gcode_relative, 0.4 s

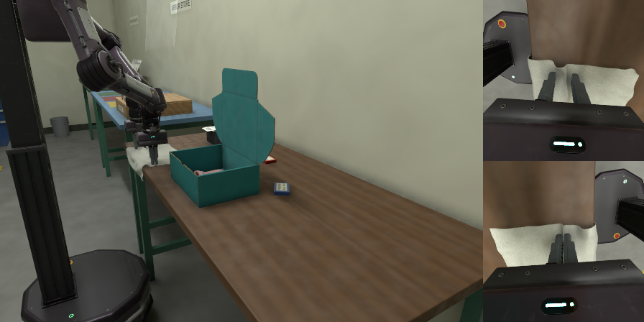R 311 -127 13, 0 0 -100, -100 5 0, 2. L 311 124 13, 0 0 -100, 100 -1 0, 27. Base. Camera 22 -1385 446, 45 83 -33, 88 -48 0

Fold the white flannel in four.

T1 G91 G1 X0.0 Y0.0 Z0.0 A0.0 B0.0 C0.0 S1.0
T2 G91 G1 X-0.5 Y0.3 Z0.0 A0.0 B0.0 C0.0 S21.7
